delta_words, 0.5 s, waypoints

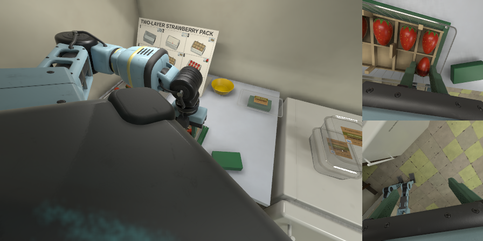R 426 326 -225, 0 100 0, 60 0 -80, 110. L 27 453 329, 6 100 -2, 90 -6 -42, 30. Base. Head 53 50. Camera 526, 0 76 65, 100 0 0

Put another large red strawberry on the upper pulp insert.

L left 12 up 44 away 13 tipaway 0 open 9 B500500499
